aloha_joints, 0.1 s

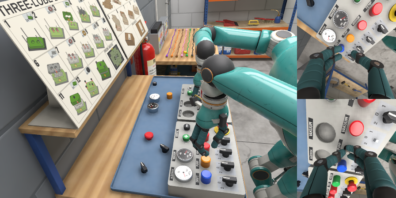R joints 116 42 -68 108 -81 95 73, 413 1 912, -4 1 -100, -94 -33 3, 1, tips 0 -11 145, 12 7 146, -12 9 146. L joints 128 103 -83 119 -68 95 -97, 410 339 988, 0 0 -100, -79 -62 0, 21, tips 0 20 145, 12 -18 147, -12 -19 147. Torso joints 380. Base. Camera 460 786 1435, 20 -82 -54, -98 -19 -8
[2.241, 1.797, -1.457, 2.084, -1.194, 1.664, -1.692, 0.17, 0.000, 0.020, 0.145, 0.012, -0.018, 0.147, -0.012, -0.019, 0.147, 2.030, 0.738, -1.188, 1.890, -1.410, 1.653, 1.276, 0.01, 0.000, -0.011, 0.145, 0.012, 0.007, 0.146, -0.012, 0.009, 0.146, 0.380, 0.000, 0.000, 0.000]

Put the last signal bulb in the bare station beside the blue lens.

[2.241, 1.797, -1.457, 2.084, -1.194, 1.664, -1.692, 0.17, 0.000, 0.019, 0.146, 0.012, -0.019, 0.147, -0.012, -0.018, 0.147, 2.024, 0.736, -1.193, 1.892, -1.419, 1.647, 1.276, 0.00, 0.000, -0.007, 0.144, 0.012, 0.005, 0.146, -0.012, 0.005, 0.145, 0.380, 0.000, 0.000, 0.000]
